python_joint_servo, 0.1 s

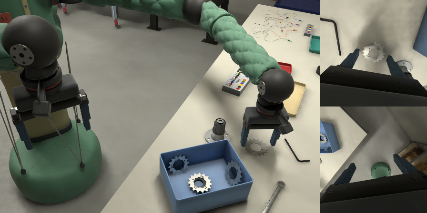R joints 100 22 -86 78 -83 99 -122, 887 -8 244, 0 0 -100, 0 -100 0, 110. L joints 85 47 -85 62 86 -90 -12, 967 527 27, 0 0 -100, -44 -90 0, 80. Torso joints 582. Camera 1383 -39 690, -67 37 -64, 48 88 1
right.servo_j([1.749, 0.377, -1.502, 1.367, -1.443, 1.729, -2.136])
right.gripper.move(0.110)
left.servo_j([1.485, 0.826, -1.480, 1.085, 1.502, -1.563, -0.204])
left.gripper.move(0.080)
torso.move(0.582)

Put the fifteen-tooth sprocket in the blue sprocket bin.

right.servo_j([1.748, 0.379, -1.502, 1.368, -1.443, 1.728, -2.137])
left.servo_j([1.471, 0.826, -1.478, 1.086, 1.498, -1.551, -0.204])
